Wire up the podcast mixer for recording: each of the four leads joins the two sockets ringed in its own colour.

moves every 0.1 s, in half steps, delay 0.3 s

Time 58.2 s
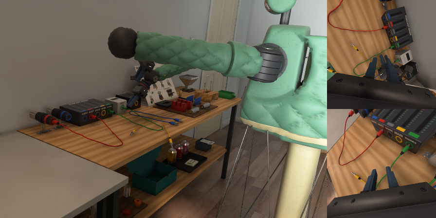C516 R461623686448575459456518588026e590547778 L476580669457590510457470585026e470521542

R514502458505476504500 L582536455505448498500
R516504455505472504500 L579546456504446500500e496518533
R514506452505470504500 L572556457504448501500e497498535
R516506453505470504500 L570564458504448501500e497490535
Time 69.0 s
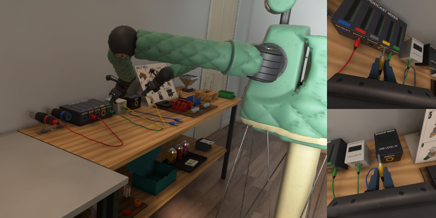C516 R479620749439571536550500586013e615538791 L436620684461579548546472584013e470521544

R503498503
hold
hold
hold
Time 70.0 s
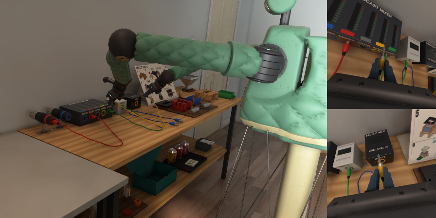C516 R481622754439570538553500585013e618539792 L435622688464578551550470581013e469522546

hold
R503524497495500490500 L510524491498502495500
R507552494488500480500 L518552486495502492500
R504564495486500480500e466512487 L517566485495502492500
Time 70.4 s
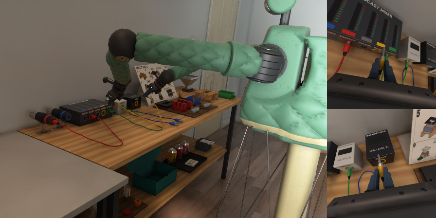C516 R480622754439570538553500585013e617539791 L435622687464578551550470581013e469522546

R501556496491500484500 L511562489497504492500
R495542502495500490500 L501548496498502495500
R490526505 L492528503
R489508506 L489510506
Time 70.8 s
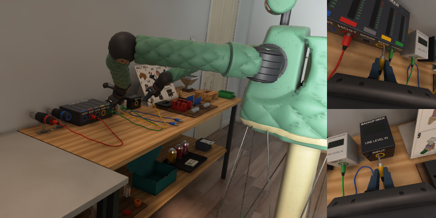C516 R481633753448579532553500585013e613541790 L437633685469581549550469581013e469527547

R489498506 L489500506
R489496506 L489496506
R489496506 L487496506
R492496503
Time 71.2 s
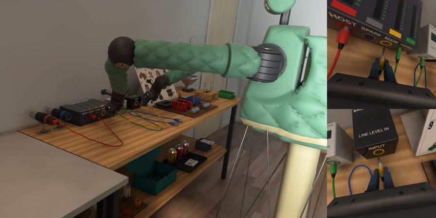C516 R478639755451581531553500585013e610543789 L435639686471582549550469581013e469530550

hold
hold
hold
R490498503 L489498506
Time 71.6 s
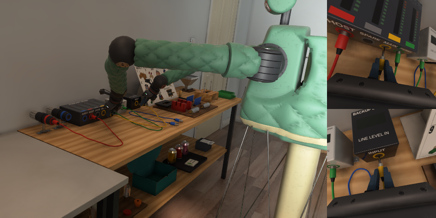C516 R476638756451581531553499585013e609543788 L434639687471582549550469581013e469529552

R482498508e475504488 L478498513e502500539
R477498510e473502487 L467498519e502502544
R472498513e475504488 L458498525e499514540
R468498516e476506489 L450500530
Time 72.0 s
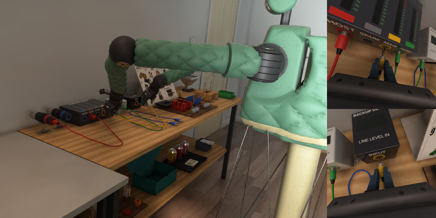C516 R475638757451581531553499585013e608543787 L434639687473583548550469581013e469528553

R462498522e476504489 L447504531
R466498517 L465506519
hold
hold
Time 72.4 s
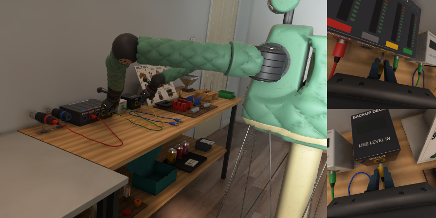C516 R471639760452582531553499585014e605543786 L427639691473583548550469581015e469528559

hold
L488498504
L480498507
L472498511
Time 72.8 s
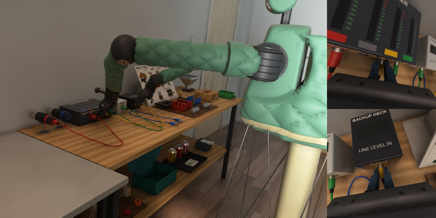C516 R470639760452582531553499585013e605542786 L426639692472583549550469581014e469529559

L466498515
L464498514
R489494500500498504500
hold
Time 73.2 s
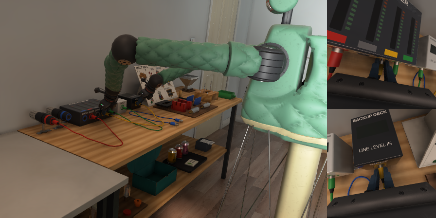C516 R470639760452582531553499585013e604543786 L426639692474584548550469581014e469529560

hold
L461498517
L458498520
hold
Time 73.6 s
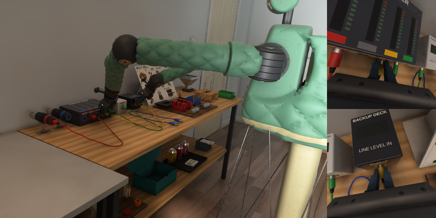C516 R470639760452582530553500585013e604543786 L426639692474584548550469581014e469529560

R498500499500500500500 L498500499500500500500
hold
hold
hold
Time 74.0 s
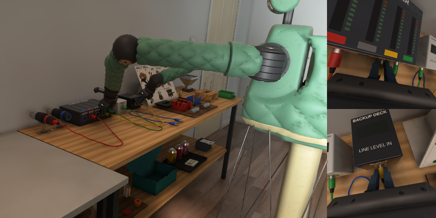C516 R470639760452582530553500585013e604543786 L426639692476585547550469581014e469529560

hold
L489500506
L481500510
L473500515
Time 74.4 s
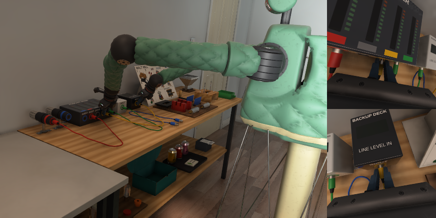C516 R470639760452582530553500585013e605542786 L426639692476585547550469581014e469528560

L464500520
L456500524
L451500528e501518541
R498502499 L498502499500500500500e502510507
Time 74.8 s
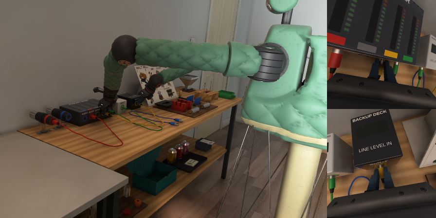C516 R470639760452582530553500585013e605543786 L426639692478586547550469581014e469529560

hold
hold
hold
L498502506
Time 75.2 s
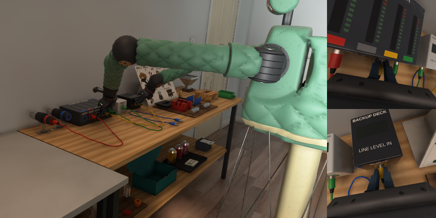C516 R470639760452582530553500585013e605542786 L426639692479586546550469581014e469529560

L503496499
L503496497
hold
hold
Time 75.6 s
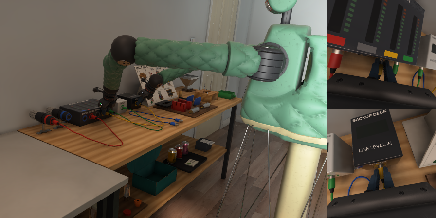C516 R470639760452582530553500585013e605542786 L426639692478586546550469581014e469529560

L503496497500500500511
hold
hold
hold
